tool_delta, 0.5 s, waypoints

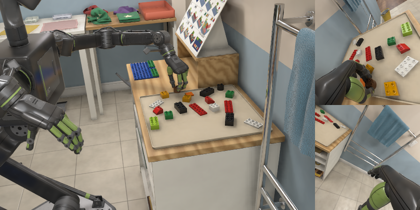R -271 437 656, 0 100 0, 100 0 -1, 96, tips 15 -12 123, 21 106 124, 4 106 125, -13 107 122, -28 104 102. L 44 629 1354, -1 100 0, -65 -1 76, 22, tips 15 -29 124, 24 -66 125, 5 -66 125, -10 -40 60, -21 -39 55. Base. Camera 679, -3 47 88, 100 6 0

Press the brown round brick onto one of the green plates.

R500500500 L458596473500501474485t505460480i497521492m501521490r500499497l500500497 B500500500
